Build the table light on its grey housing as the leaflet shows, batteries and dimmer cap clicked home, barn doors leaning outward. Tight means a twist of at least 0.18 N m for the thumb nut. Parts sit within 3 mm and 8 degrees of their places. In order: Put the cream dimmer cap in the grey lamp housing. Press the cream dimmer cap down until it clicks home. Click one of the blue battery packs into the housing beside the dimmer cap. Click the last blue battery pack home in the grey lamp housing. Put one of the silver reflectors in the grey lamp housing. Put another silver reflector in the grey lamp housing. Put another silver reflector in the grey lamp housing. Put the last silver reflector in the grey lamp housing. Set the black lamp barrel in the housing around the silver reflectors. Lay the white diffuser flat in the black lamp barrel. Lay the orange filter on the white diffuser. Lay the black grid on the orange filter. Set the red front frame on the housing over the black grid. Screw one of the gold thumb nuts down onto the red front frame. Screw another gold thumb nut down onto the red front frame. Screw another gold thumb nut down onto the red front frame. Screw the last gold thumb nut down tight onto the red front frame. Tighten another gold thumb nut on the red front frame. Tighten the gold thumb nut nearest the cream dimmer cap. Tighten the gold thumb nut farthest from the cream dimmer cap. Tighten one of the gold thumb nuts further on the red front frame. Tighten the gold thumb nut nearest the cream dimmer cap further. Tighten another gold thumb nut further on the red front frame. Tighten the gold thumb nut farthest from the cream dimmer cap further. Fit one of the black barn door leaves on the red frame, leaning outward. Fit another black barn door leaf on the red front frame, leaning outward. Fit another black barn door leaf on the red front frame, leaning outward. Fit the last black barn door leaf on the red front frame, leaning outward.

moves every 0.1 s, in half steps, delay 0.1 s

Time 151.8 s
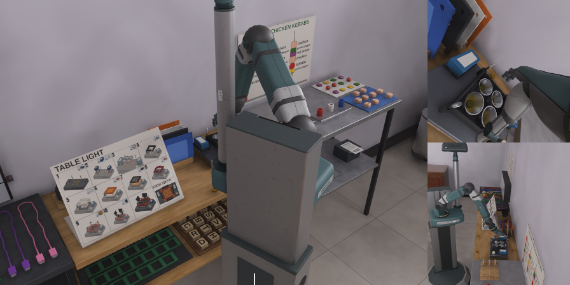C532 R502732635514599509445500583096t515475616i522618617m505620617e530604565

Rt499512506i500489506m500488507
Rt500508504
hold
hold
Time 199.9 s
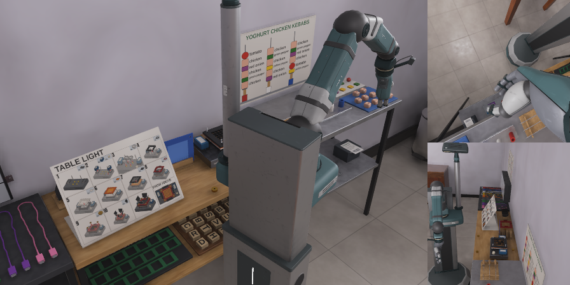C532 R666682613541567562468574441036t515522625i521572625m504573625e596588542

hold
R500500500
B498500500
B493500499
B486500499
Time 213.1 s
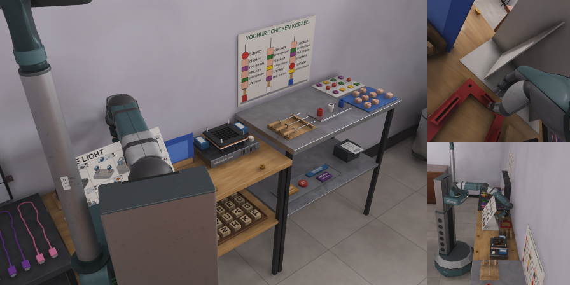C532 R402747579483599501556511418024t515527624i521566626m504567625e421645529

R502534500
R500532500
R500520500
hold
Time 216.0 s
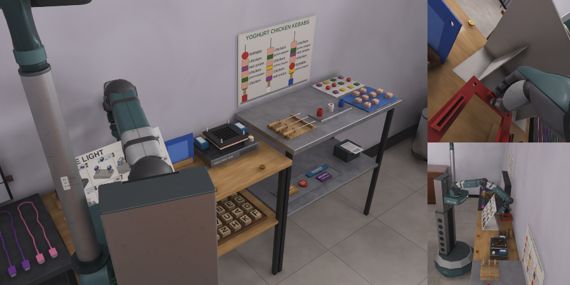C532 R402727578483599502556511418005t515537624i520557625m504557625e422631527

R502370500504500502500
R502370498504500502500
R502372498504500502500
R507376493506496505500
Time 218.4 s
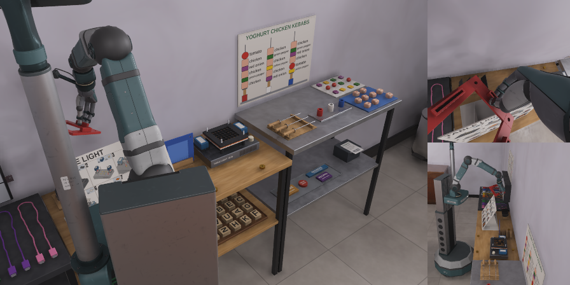C532 R374669554476588458510545589004t517536624i518557625m505555624e433577482

R457494468528426497500
R459494466529426495500
R459494464531426493500
R461494464533430493500
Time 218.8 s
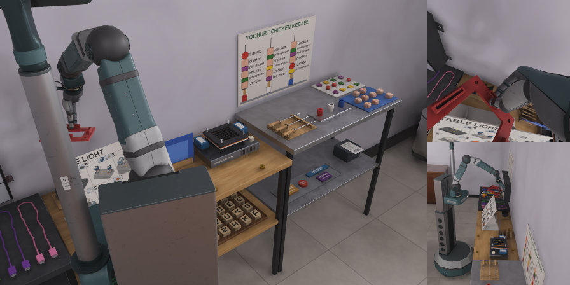C532 R367668549499596471461526588004t517536624i517557625m505555624e433576477

R463496465533434493500t502526488m500495498
R469496469527446494500
R478498478518464496500
R487498487510480497500
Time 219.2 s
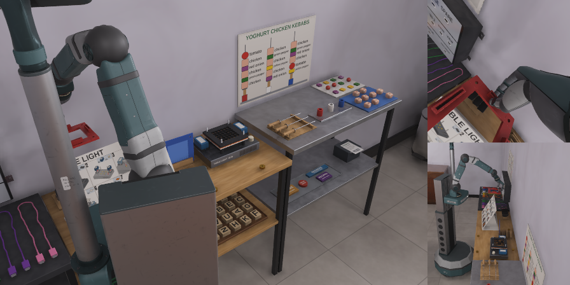C532 R361667543511599495427512567004t516536624i517557625m504555624e434574472

R495498493t501526488i503481491
R498498496500498500500
Ri499483492
Ri493492497m500490496
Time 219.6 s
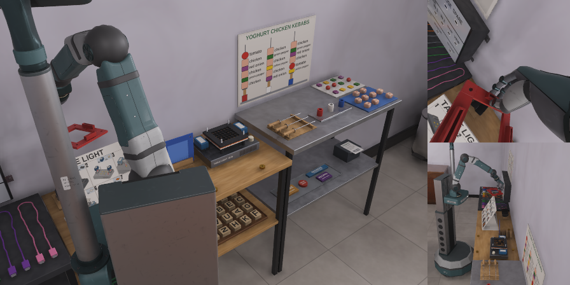C532 R360667542512599499423510563005t514535624i527551623m505559626e434574471

R500500500t505529487i494494497m500490495
Rt506528488i496490496
Ri497487494m500491496
hold
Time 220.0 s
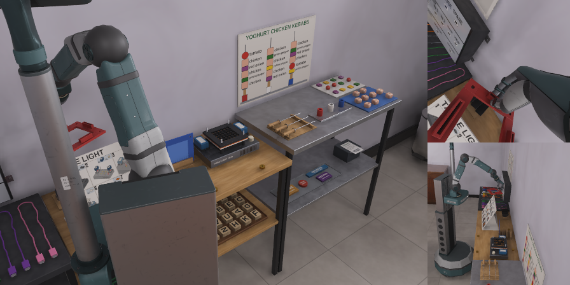C532 R360667542512599499423510563005t514536624i522556625m504557625e434574471

Ri499484493m500492497
hold
R502498500
hold
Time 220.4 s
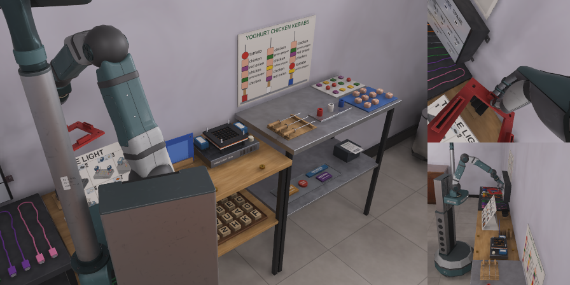C532 R360667542512599499423510563005t514536624i522556625m504557625e434574471

hold
R502500502
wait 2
B500500496
B500500491
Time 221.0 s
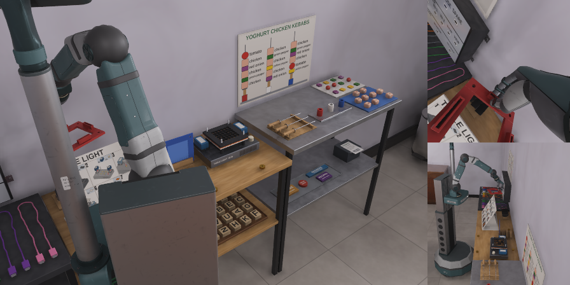C532 R360667543512599499424510564005t514536624i522556625m504557625e434574471

B499500483
B498500477
R502498500 B498500470
B498500464
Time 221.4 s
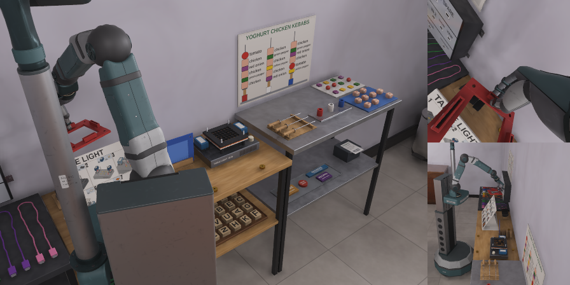C532 R366667547512599498427510567005t514536624i522556625m504557625e435574471

Rt506527488m501493497 B498500457
B497500452
B496500447
R502498500 B496500441
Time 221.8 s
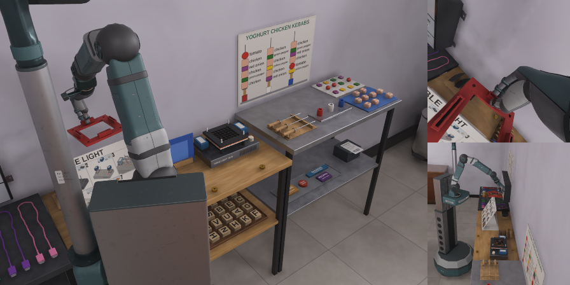C532 R381667557512599497436510576005t515536624i522556625m504557625e440574473

B496500436
R502500502 B496500432
R502500502 B496500428
B495500424
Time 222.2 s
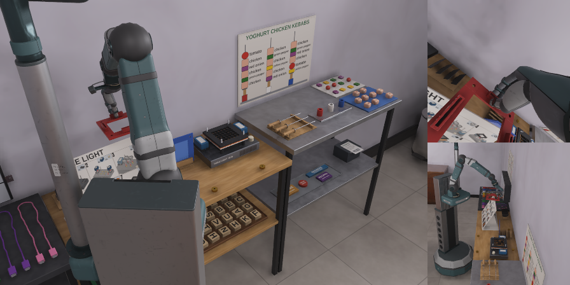C532 R409667568511599494454510588005t515536624i522556625m504557625e449574473

B495500420
R502498499500500500500 B495500417
B495500416
R503500501 B494500414
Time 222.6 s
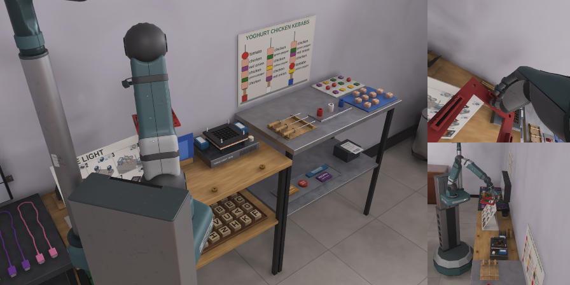C532 R438667574509599492473510596005t515536624i522556625m504557625e456574473

B494500413
B495500412
B495501412
B495501411
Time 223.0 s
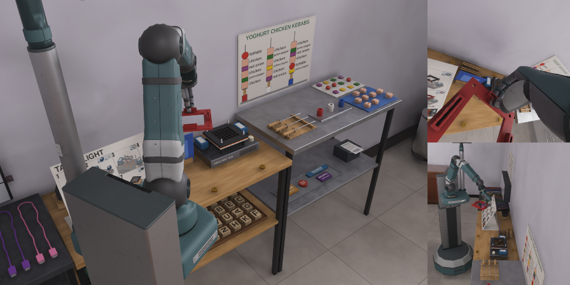C532 R478668571507599490502510599005t515536624i522556625m504557625e468574468

B494501413
B494501415
B494500417
B495500420
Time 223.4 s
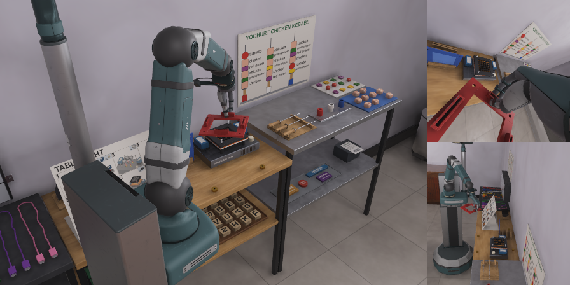C532 R511667559504599489527510596005t515536624i522556625m504557625e476574462

B496500423
B496500426
B496500430
B495500434
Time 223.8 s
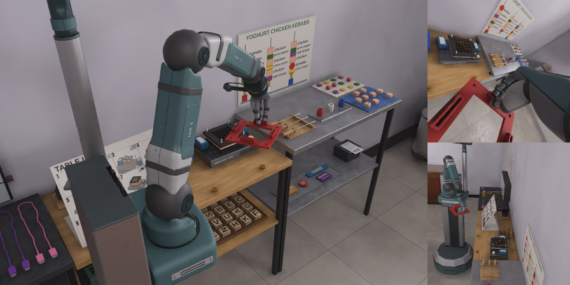C532 R534668545502599488545510589005t515536624i522556625m504557625e480574457

B496500439
R498498500 B496500444
B497500450
B497500456
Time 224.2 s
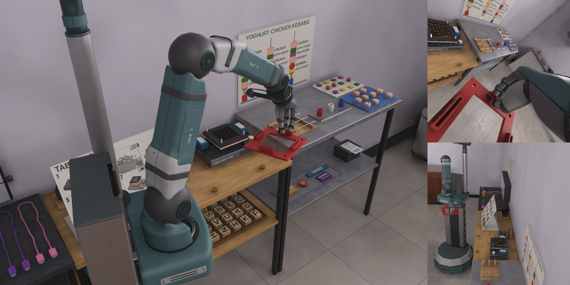C532 R552667528500599488559510580005t515536624i522556625m504557625e484574451

B498500462
B498500468
R500500500 B498500475
B499500482
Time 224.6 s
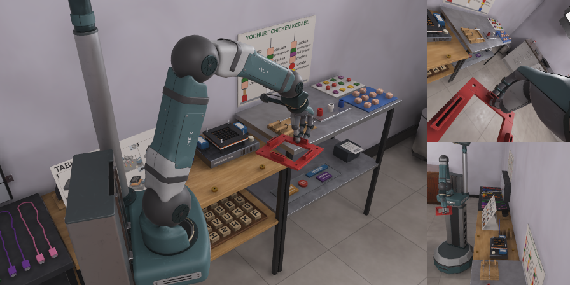C532 R562667516498599488568510573005t515536624i522556625m504557625e486574446

Rt506527488 B499500488
R500498500498498500500
B503500502
B510500509
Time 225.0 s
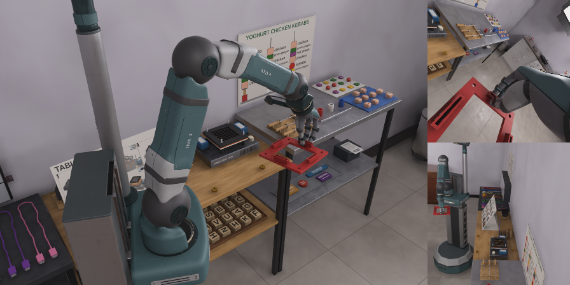C532 R564667513498599488569510572005t516536624i522556625m504556625e486574446

B519500515
B527501521
R502502502 B534501528
B541501533
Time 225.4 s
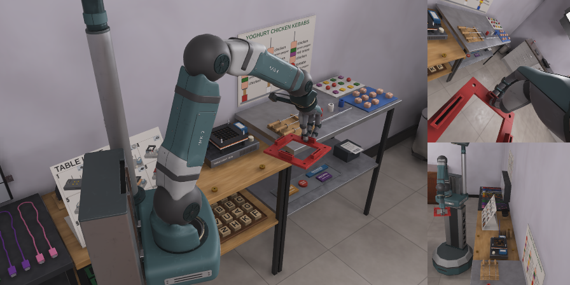C532 R568667520499599488566510575005t516536624i522556625m504556625e492574448

B548502537
B554502542
B559503545
B563503548
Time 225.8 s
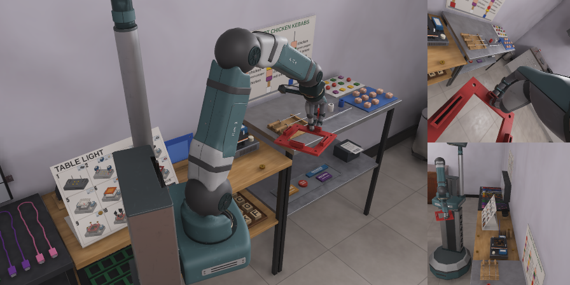C532 R578667541501599488555510583005t516536624i522556625m504556625e513574461

B567503551
B571504552
B573504555
B573504555
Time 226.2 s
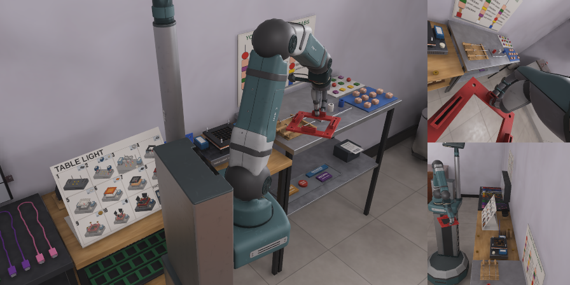C532 R585667564502599488543510590005t516536624i522556625m504556625e530574473

R497498501 B574504555
B573504555
B572504554
B569504552
